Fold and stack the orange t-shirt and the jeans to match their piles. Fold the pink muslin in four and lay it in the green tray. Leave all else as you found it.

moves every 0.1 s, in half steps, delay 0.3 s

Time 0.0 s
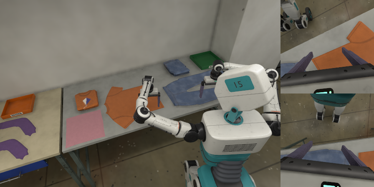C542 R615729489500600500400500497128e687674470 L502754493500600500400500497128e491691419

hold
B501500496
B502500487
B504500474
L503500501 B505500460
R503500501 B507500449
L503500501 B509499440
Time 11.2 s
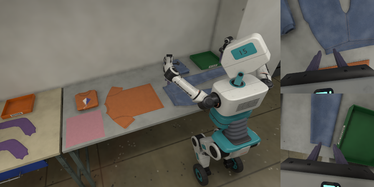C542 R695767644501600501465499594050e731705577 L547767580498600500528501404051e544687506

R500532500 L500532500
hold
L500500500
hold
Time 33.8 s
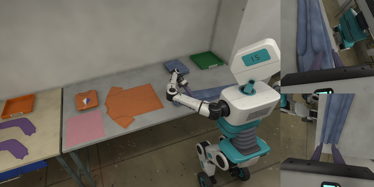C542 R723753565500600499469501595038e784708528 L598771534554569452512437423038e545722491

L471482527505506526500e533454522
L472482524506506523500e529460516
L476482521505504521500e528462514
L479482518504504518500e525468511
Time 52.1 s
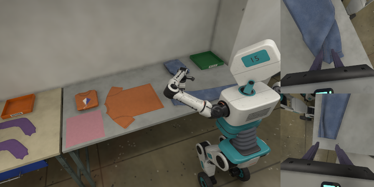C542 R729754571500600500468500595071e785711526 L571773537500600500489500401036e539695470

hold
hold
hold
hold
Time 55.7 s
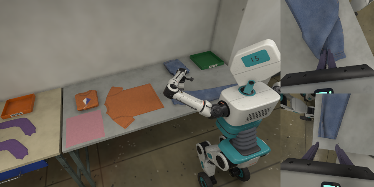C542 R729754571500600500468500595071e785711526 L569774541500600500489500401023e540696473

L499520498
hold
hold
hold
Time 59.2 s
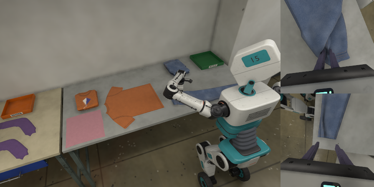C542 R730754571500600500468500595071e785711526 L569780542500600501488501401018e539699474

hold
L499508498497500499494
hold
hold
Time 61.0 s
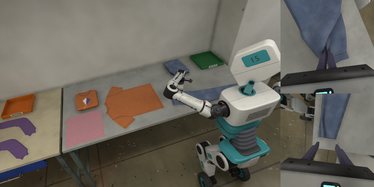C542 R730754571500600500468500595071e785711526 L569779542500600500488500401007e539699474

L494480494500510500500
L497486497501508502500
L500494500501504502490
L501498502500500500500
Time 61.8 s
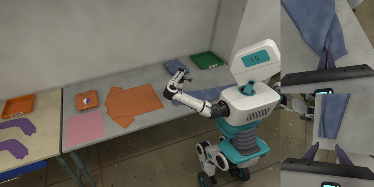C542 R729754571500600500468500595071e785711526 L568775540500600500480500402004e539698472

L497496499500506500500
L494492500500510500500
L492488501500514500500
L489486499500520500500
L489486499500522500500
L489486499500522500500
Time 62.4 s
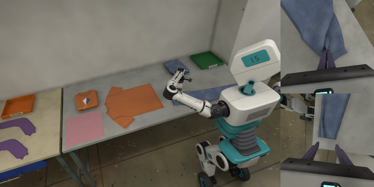C542 R729754571500600500468500595071e785711526 L567774540500600500477500403004e538698471

L489488499500520500500
L489490499500520500500
L491492499500522500500
L491492499500522500500
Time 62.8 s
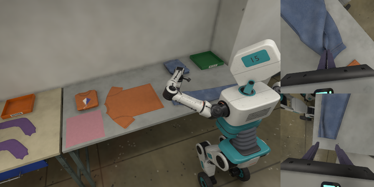C542 R729754571500600500468500595071e785711526 L565771540500600500462500408004e538698470

L491494499501520502500e501494496
L490498497501520502500
L492500496498522501500
L492500496498522501500
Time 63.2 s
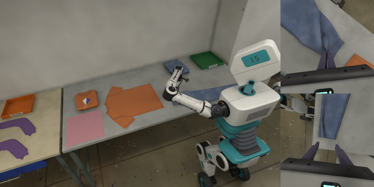C542 R729754571500600500468500595071e785711526 L563769540500600500446501416004e537698469

L492500496500520500500
L490500497500520500500
L490500497500522500500
L492500496500522500500
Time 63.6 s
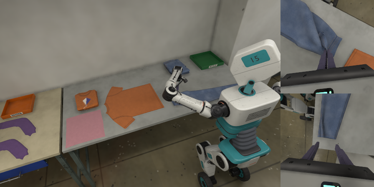C542 R729754571500600500468500595071e785711526 L561769539500600500433500426004e537699468

L494500494500520500500
L494500494500520500500
L494502496500522500500
L495502498498522501500
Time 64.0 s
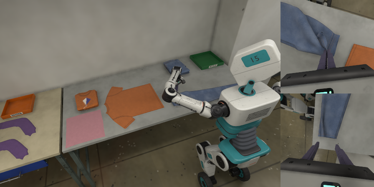C542 R729754571500600500468500595071e785711526 L559769539500600500422500437004e536700467

L494502496499520503500
L496504495501520502500
L498510494500522500500e497500492
L500516494500520500500
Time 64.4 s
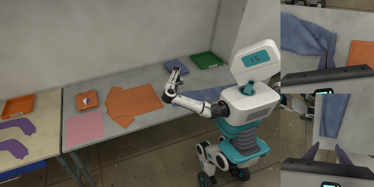C542 R729754571500600500468500595071e785711526 L558769538500600500413500451004e536701466

L500516494500516500500
L500514494500512500500
hold
hold
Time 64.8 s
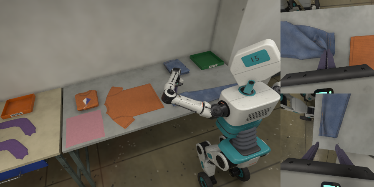C542 R729754571500600500468500595071e785711526 L558771537500600500407500463004e535701465

hold
L499500498500506500500
L497500499500512500500
L497500497500518500500
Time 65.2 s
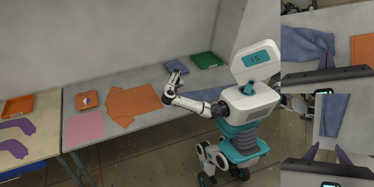C542 R729754571500600500468500595071e785711526 L558773536500600500405500468004e535702464

L497500497500520500500
L497502497500522500500
L497502497498524501500
L497500497498524501500
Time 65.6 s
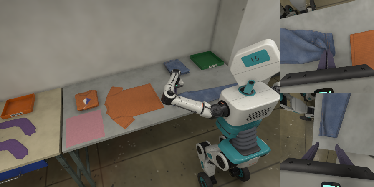C542 R729754571500600500468500595071e785711526 L558773536500600500403500476004e535703464

L497500499500522500500
L497500499500522500500
L497502497500524500500
L497502497500524500500
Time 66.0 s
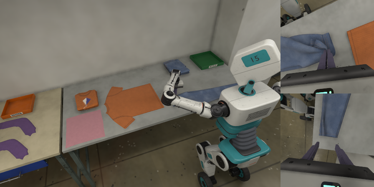C542 R729754571500600500468500595071e785711526 L557773535500600500400500493004e534704463

L497500497500522500500e501496496
L497500499501516502500
L499500498501512502500
hold
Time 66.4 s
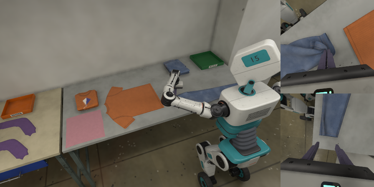C542 R729754571500600500468500595071e785711526 L557774534501600500401501512004e534704462

hold
L498500501
hold
hold
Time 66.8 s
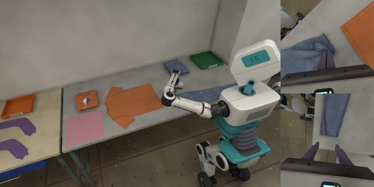C542 R729754571500600500468500595071e785711527 L556774534500600500402500519004e534704462

hold
L500500500500502500519
hold
hold
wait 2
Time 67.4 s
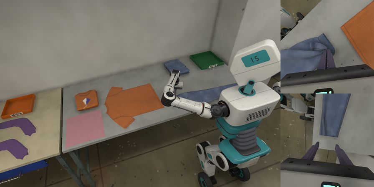C542 R729754571500600500468500595071e785711527 L556774534500600500402500520004e534704462

hold
L500500500500500500522
hold
hold
hold
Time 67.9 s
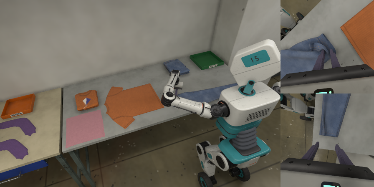C542 R729754571500600500468500595071e785711527 L556774534500600500402500520023e534704462

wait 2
L499488498500496500500
L497468497500488500500
L496460495500480500500
L497466492500474500500
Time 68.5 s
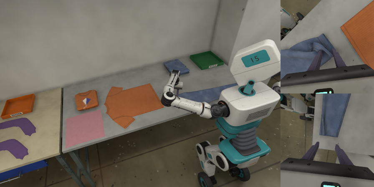C542 R729754571500600500468500595071e785711527 L556773534500600500402500520044e534704462

L501474491500472500500
L503482490498470501500
L505486490500470500500
L507488489500470500500e501490491
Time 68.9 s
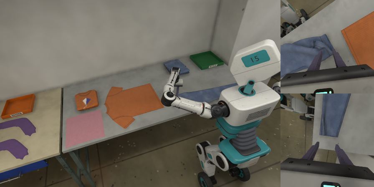C542 R729754571500600500468500595071e785711527 L556766533500600501400500504045e534702461

L509490489499470498500
L511492490499470498500
L511494488500470500500
L513494487500470500500
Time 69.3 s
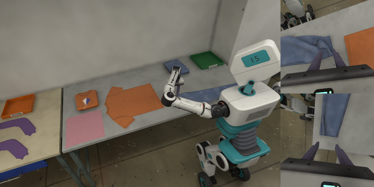C542 R729754571500600500468500595071e785711527 L557762530500600501402500478045e534700459

L515496488500474500500
L512500492500480500500
L507500496500488500500
L504500499
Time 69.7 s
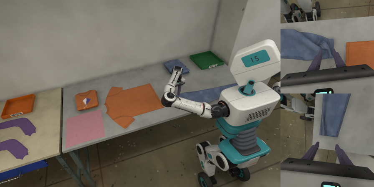C542 R729754571500600500468500595071e785711527 L560761528500600501410500457045e534700457

hold
hold
hold
L503500497498506501500
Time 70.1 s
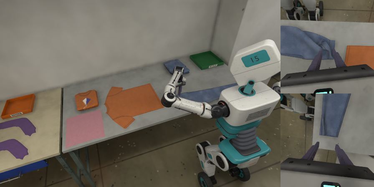C542 R729754571500600500468500595071e785711527 L561761527500600501412500452045e534700457

L508500493498514501497
L514502491500520500500
L515504488499524498500
L515504488499528498500
L513504489500528500500e500496494
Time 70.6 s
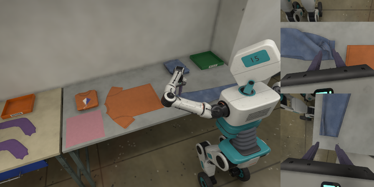C542 R729754571500600500468500595071e785711527 L562761526500600500409500458045e534700457

L513504489500528500500
L514506491500528500496
L512508492500526500500
L510510492500526500500
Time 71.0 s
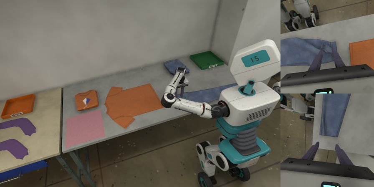C542 R729754571500600500468500595071e785711527 L565762524500600500402500478042e534700456

L510510492500528500500
L508512493500528500497
L507514496500528500500
L507516496500526500500
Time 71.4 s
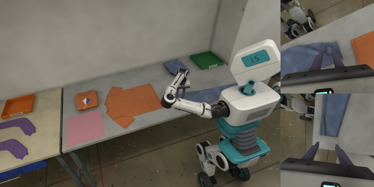C542 R729754571500600500468500595071e785711526 L568764522500600500400500499038e533702455

L507518496500526500500
L507520496499526498500
L505530496499522498500
L504542499500514500497
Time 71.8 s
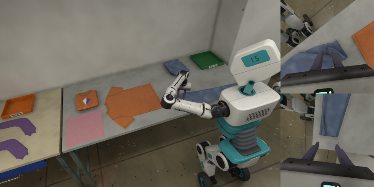C542 R729754571500600500468500595071e785711526 L570767521500600500402500520035e533703455

L502546499e499506503
L500542500
L500524500
hold
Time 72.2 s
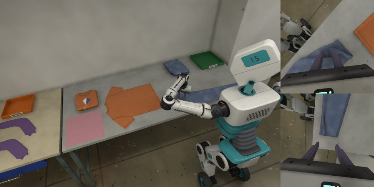C542 R729754571500600500468500595071e785711526 L571775520500600500406500533035e532706455

hold
hold
hold
hold
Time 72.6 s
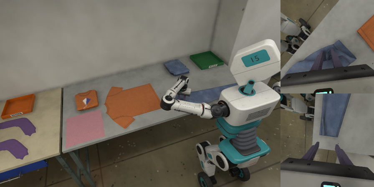C542 R729754571500600500468500595071e785711526 L571779520500600500406500533032e532706456

L500500500500502500493
hold
L500500500500500500500
hold
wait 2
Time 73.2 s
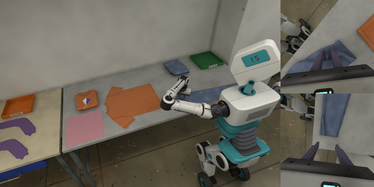C542 R729754571500600500468500595071e785711526 L571779520500600500406500533025e532706455

L502502499500500500491
hold
L500500500
hold
L500500500500500500493
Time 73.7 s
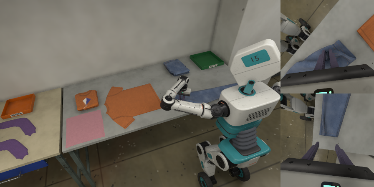C542 R729754571500600500468500595071e785711526 L571779520500600500406500533016e532706455

hold
hold
hold
L500500500500500500495
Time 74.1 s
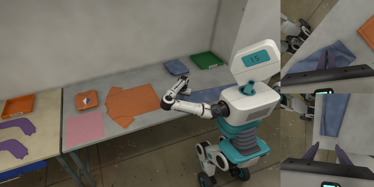C542 R729754571500600500468500595071e785711526 L571779520500600500406500533008e532706456

hold
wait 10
L496492499500506500500
L490484497500512500500
L488476496500516500500
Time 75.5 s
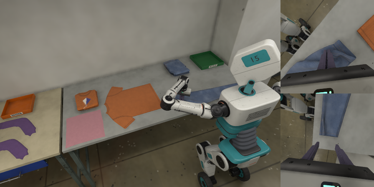C542 R729754571500600500468500595071e785711526 L571779520500600500406500533004e532706455

L488470496500520500500
L486472496498524501500
L486480496498524501500
L486488496500524500500
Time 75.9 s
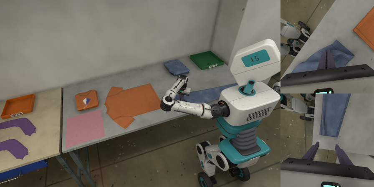C542 R729754571500600500468500595071e785711526 L569774519500600500410500544003e532706453

L486492496500524500500
L486496496500524500500
L486498496500524500500
L487498498500524500500
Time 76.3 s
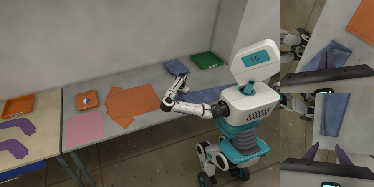C542 R729754571500600500468500595071e785711526 L566771518500600500419500558003e532706452

L487498498500524500500
L489498498501524502500
L489498498501522502500
L489498498500522500500
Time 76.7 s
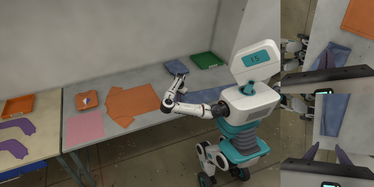C542 R729754571500600500468500595071e785711526 L562770518501600500432501574003e531708450

L487500498500524500500
L489502498500524500500e501500496
L489504499500524500500e500498494
L489512499500524500500
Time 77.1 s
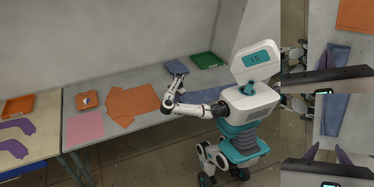C542 R729754571500600500468500595071e785711526 L560770517500600500447500585003e531709448

L489520499500522500500
L491520499500518500500
L493514498500512500500
L497506499500506500500
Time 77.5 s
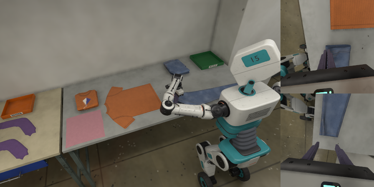C542 R729754571500600500468500595071e785711526 L558773517500600500462500593003e531710447

hold
hold
L492502496501502502500
L487504492
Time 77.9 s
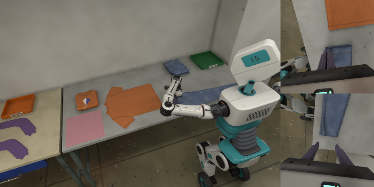C542 R729754571500600500468500595071e785711526 L557774517500600500468500595003e531710446

L490502495
hold
hold
L499500498
L499500498500500500516
